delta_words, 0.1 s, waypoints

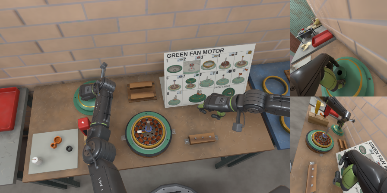R 263 834 344, 1 100 -1, -88 1 47, 10, tips 17 29 106, 18 65 108, 6 43 74, -10 40 66, -21 39 60. L -279 964 519, -4 96 26, 100 4 0, 27, tips 15 -18 124, 15 -75 125, 6 -45 63, -10 -42 56, -22 -42 51. Base. Camera 1799, 0 89 46, 100 0 0

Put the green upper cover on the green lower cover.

R right 0 tipaway 0 open 1t500500500i500500500m500500500r500500499l500500499 L up 20 tipaway 0 close 15t502477495i503523494m500500500r500501501l500500500 B500500500
